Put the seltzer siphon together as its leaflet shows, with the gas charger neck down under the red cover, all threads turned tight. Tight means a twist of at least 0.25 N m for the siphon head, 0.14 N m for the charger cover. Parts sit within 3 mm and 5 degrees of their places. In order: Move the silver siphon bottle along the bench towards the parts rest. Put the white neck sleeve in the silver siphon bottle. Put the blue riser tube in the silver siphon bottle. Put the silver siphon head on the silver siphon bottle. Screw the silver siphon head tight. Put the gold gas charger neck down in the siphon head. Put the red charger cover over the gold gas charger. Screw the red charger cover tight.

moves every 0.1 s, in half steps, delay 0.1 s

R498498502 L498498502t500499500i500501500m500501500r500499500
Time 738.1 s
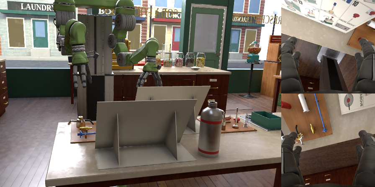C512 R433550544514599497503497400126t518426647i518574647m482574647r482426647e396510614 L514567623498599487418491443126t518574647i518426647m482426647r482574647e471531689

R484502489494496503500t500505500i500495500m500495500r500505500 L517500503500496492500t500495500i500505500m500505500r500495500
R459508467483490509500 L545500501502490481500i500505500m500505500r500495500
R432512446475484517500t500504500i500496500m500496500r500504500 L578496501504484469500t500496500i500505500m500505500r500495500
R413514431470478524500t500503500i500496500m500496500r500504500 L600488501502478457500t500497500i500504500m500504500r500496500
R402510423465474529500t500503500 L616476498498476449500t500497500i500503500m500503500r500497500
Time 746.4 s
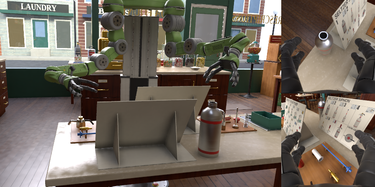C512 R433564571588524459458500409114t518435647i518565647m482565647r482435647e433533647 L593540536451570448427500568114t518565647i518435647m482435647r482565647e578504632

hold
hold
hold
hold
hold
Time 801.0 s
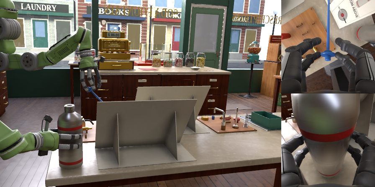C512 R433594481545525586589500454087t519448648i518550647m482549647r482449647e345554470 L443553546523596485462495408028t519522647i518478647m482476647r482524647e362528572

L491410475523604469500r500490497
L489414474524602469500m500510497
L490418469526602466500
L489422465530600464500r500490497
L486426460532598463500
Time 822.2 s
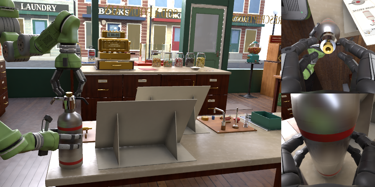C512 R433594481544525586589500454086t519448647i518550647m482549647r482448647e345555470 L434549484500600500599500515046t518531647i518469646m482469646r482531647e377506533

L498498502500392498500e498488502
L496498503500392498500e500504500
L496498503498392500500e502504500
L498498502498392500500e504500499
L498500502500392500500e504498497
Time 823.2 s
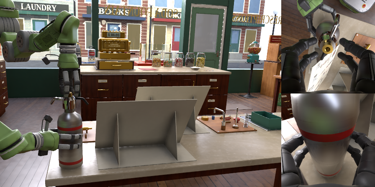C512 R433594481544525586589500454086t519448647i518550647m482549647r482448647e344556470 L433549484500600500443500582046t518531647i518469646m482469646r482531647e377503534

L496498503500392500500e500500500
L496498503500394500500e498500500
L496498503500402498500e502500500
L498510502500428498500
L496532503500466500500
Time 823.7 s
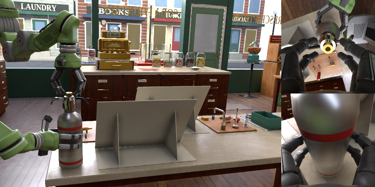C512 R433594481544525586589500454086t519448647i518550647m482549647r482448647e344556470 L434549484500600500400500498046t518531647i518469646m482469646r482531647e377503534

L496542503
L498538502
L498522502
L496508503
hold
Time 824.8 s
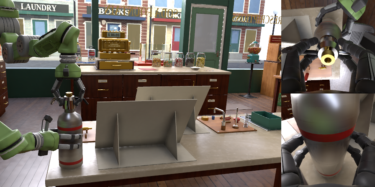C512 R433594481544525586589500454086t519448647i518550647m482549647r482448647e344556470 L433558484500600500401500483037t518526647i518473647m482474646r482526647e376508534

Lt500490495i500515494m500513495r500487494
Lt500483492i500525489m500523490r500478490
L498498502500516500500i500525490m500523491r500478491
Re504498497 L498498502500548500500e504516497
L498500502500578500500i500523491m500521492
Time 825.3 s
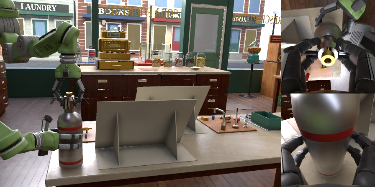C512 R433594481544525586589500454086t519448647i518550647m482549647r482448647e344556470 L433558484500600500401500488031t519523646i518476646m482477645r482522645e376508534

L496500501500596500500t499483494i500525490m500522491r500477491
L496500501500604500500t499481492i500529488m500526489r500474489
L496500503500606500500t499478491i500532486m500529487r500470487
Re504498497 L496500503500606500500t500477490i500533484m500531486r500469485e506522497
L496500503500606500500
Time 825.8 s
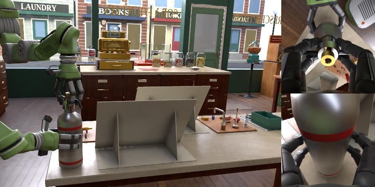C512 R433594481545525586589500454086t519448647i518550647m482549647r482448647e344555470 L434558484500600500426500568030t519523645i518476646m482478645r482522645e377513533

L496498503500604500500
L498498502500604500500
L498498500500606500500
L496498503500606500500e504500497
L496498503500606500500
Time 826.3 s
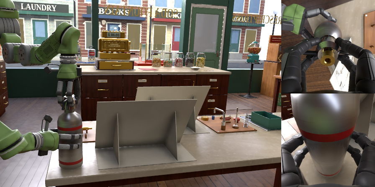C512 R433594481545525586589500454086t519448647i518550647m482549647r482448647e345555470 L434558484500600500516500599030t519522645i518476645m482478645r482521645e378518533

L496498503502606500500e502500498
L496498503502606500500e502498498
L496498503500606500500e502498500
L497498505500606500500
L497498505500606500500e502500498
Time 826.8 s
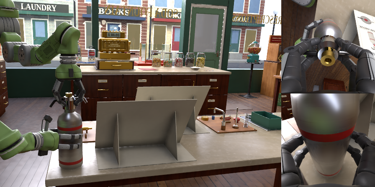C512 R433594481545525586589500454086t519447647i518550647m482549647r482448647e345554470 L434558483500600500595500531030t519522645i518476645m482478645r482521645e378519532

Re502506498 L496498503500606500500e502494500
L496498503500606498500
Re502506498 L497498505500606498500e500498500
L497498505500606500500
Rt499522499i501461494m501462494r501543494 L499498504500606500500e504500499
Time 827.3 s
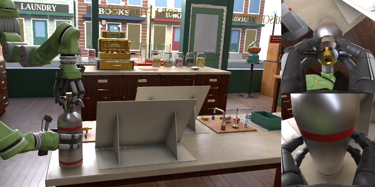C512 R433594481545525586589500454086t519448647i518550647m482549647r482448647e344555470 L433559483500600500584500445030t520522645i518477645m482478645r482521645e378518533

L499498504500606498500t498478491i501533484m501530486r501470486
L499498504500602498500i501533484m501531486r501470486
L499498504500596498500i501533485m501531486r501470486
L499498504500572500500t499478491i501533485m501531486r501470486
L498498502500534500500i501533485m501531486r501470486
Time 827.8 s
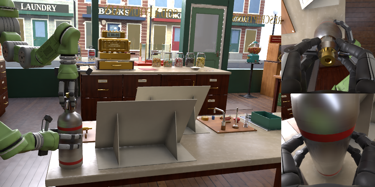C512 R433594481545525586589500454086t518448647i518550647m482549647r482448647e345556470 L433559483500600500503500400030t519523645i518477645m482478645r482521645e378521532

Li501533485m501531486r501470486
Li501533485m501531486r501470486
Li501533485m501531486r501470486
L499496504t500488496i501518494m501517494r501484494
L499490504t500499500i500501500m500501500r500499500
L498476502t500501500i500499500m500499500r500501500
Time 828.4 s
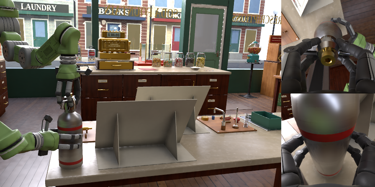C512 R433594481545525586589500454086t518448647i518550647m482549647r482448647e345556470 L433559484500600500488500401031t519523646i518476646m482478645r482522645e378521532

L498456502t500501500i500499500m500499500
L496448503500482498500t500501499i500499499m500499499r500500499
L496462503500450500500t500502499i500498499m500499499r500500499
L496480501500420500500t499504500i500495500m500495500r500506500
L496492503500402500500t499504501i500495501m500494501r500506501
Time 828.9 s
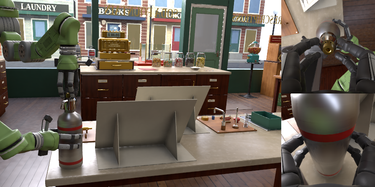C512 R433594481544525586589500454086t518448647i518550647m482549647r482448647e345555470 L434550484500600500513500401037t519527645i518473645m482475645r482525645e379514532

L496498503500396500500t500504501r500505501
L496498503500394500500i500498501m500497501r500503501
L496498503500392500500
L496500503500392500500
Re502502498 L498498502500392500500e497468505
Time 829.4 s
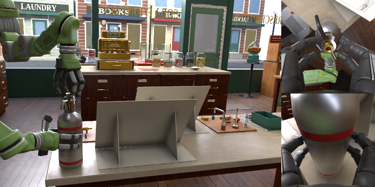C512 R433594481544525586589500454086t518448647i518550647m482549647r482448647e345555470 L433549484500600500594500466046t519531646i518469647m482469646r482531647e377506533

L498498502500392500500
L498498502500392500500e500488502
L496498501498392500500e502504500
L496498501500392500500e502506500
L496498503500392500500e502500498
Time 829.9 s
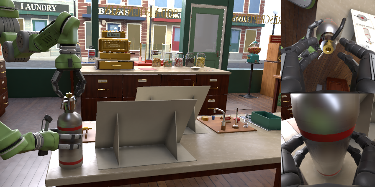C512 R433594481544525586589500454086t518448647i518550647m482549647r482448647e344556470 L433549483500600500579500562046t519531646i518469647m482469646r482531647e377503533

L496498503500392500500e502498500
L498498502500392500500e502500500
Re506492497 L498498502500392500500e502504500
L498498502500392500500
L496498503500392500500e500496500
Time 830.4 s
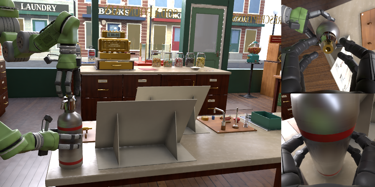C512 R433594481544525586589500454086t518448647i518550647m482549647r482448647e345555470 L434549483500600500489500599046t519531646i518469647m482469646r482531647e377503533

L496498503500392500500e500504500
L496498503500392498500e502504500
L498498502500392498500e500500500
L496500503498396500500e502502500
Re504496497 L496498503498400500500e502502500
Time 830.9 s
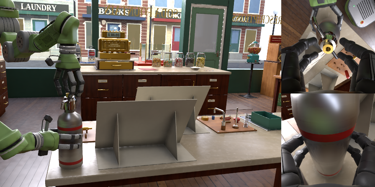C512 R433594481544525586589500454086t518448647i518550647m482549647r482448647e344556470 L433549484500600500410500544046t519531646i518469647m482469646r482531647e377503534

L496510503500426500500
L498532502500466500500
L496544503500492500500
L498538502
L498522500
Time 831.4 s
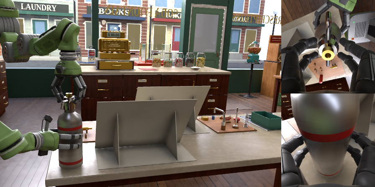C512 R433594481544525586589500454086t518448647i518550647m482549647r482448647e345555470 L433556484500600500401500512046t519531646i518469647m482469646r482531647e376506534

L496508503
hold
hold
hold
Lt500495500i500506500m500505500r500495500
Lt500490500i500511500m500511500r500489500
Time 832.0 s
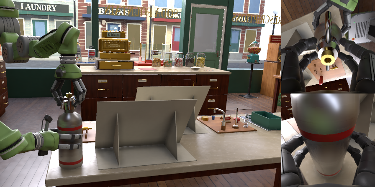C512 R433594481544525586589500454086t518448647i518550647m482549647r482448647e345555470 L433558484500600500401500512046t519531646i518469647m482469646r482531647e376509534

Lt500489500i500512500m500512500r500488500
Lt500499500i500504499m500503499r500497499
Lt499491496i500517493m500515494r500486494
Lt499484493i500526489m500524490r500476490
L498498502500518500500
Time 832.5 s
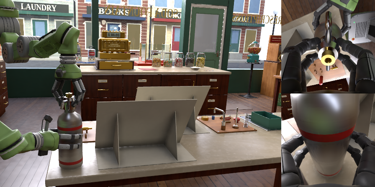C512 R433594481544525586589500454087t518448647i518550647m482549647r482448647e345555470 L433558484500600500401500512032t519524646i518476646m482477646r482523646e376509534

L498498502500552500500i500524491
Re504498497 L496500503500582500500e504522497
L496500503500600500500t500484494i500525490m500523491r500476491
L496500503500608500500t500482493i500529488m500527489r500473489
L496500501500610500500t500479491i500532485m500530486r500470486
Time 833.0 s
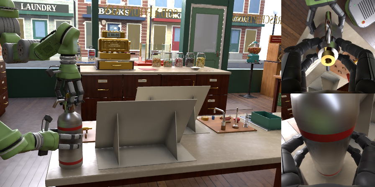C512 R433594481545525586589500454086t518448647i518550647m482549647r482448647e345555470 L434559484500600500428500570030t519523645i518477646m482478645r482522646e377512534

L496500503500610500500t499478491i500534484m500532485r500468485
Re504498497 L496500503500612500500m500531485e507522495
L496500503500612500500t499479491r500469485
L496500503500612500500
L498500502500610500500
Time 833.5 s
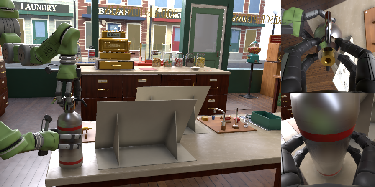C512 R433594481545525586589500454087t518447647i518550647m482549647r482448647e345555470 L434559484500600500524500597029t519522645i518477646m482478645r482522645e377518533

L498498502500610500500e502500498
L496498503500612500500
L496498503500610500500e502502500
L496498503500610500500e502500500
L497498505500612498500e502498500
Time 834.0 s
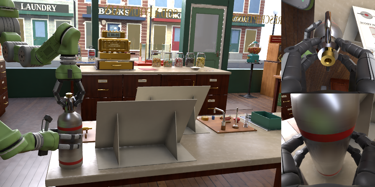C512 R433594481545525586589500454087t518447647i518550647m482549647r482448647e345554470 L434559483500600500596500529029t519522645i518477646m482478645r482522645e378519532

Re502508500 L497498505500612498500e498498502
L496498503500610500500
L498498502500610500500e502500498
L498498502500612498500
L497498505500612498500
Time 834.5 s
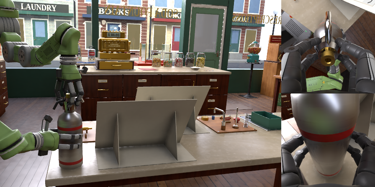C512 R433594481545525586589500454087t518448647i518550647m482549647r482448647e345555470 L434559483500600500565500424029t519522645i518477646m482478645r482522645e378520532

L497498505500610500500
L498498502500606500500
L498498502500600500500
L498498502500576498500
L498498502500536498500
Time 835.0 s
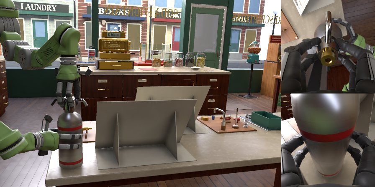C512 R433594481545525586589500454087t518448647i518550647m482549647r482448647e345555470 L434559484500600500480500402029t519522645i518477646m482478645r482522645e379523532

hold
L498498502500500500500
hold
hold
L496494503t499489496i500518493m500516494r500483494
L496486503t500499500i500501500m500501500r500499500
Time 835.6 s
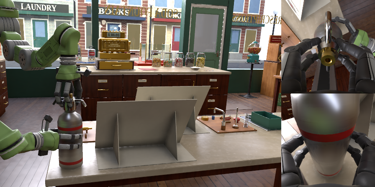C512 R433594481545525586589500454087t518448647i518550647m482549647r482448647e345555470 L434559484500600500475500403029t519522645i518477646m482478645r482522645e379523532

L498466502t500501500i500499500m500499500r500501500
L498448502500494500500t500501500i500499500m500499500r500501500
L496450503500466500500t500501499i500499499m500499499r500500499
L494470503500434500500t500503500i500496500m500497500r500503500
L496488503500410500500t499505501i500494501m500494501r500506501
